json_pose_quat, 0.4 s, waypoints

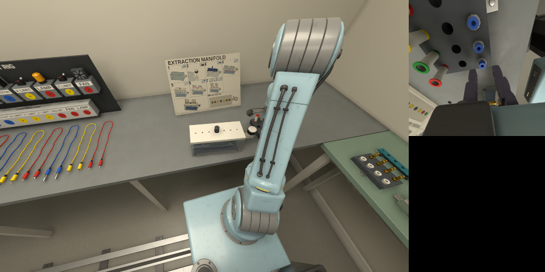R 405 -251 74, 0 0 -100, -100 5 0, 26. Base. Head -15 52. Camera 13 165 608, 60 -16 -79, -26 -97 0
{"arm": {"position": [0.405, -0.251, 0.074], "rotation": [0.001, 0.688, -0.726, -0.002], "gripper": 0.026}, "base": [0.000, 0.000, 0.000], "head": [-0.262, 0.906]}

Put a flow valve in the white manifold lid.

{"arm": {"position": [0.405, -0.252, 0.046], "rotation": [0.001, 0.688, -0.726, 0.000]}}
